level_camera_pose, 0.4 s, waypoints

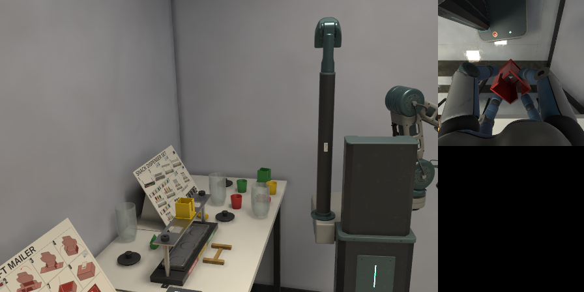R 865 682 1497, 0 100 1, 87 0 49, 71, tips 0 -45 158, 36 0 162, 0 45 158, -35 0 162. Base. Camera 851, -1 28 96, 100 4 0
R716670624500600501587500549071t500500500i500500500m500500500r500500500 B500500500

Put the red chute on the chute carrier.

R716670625500600500587500549071i492500498r508500498 B483500491
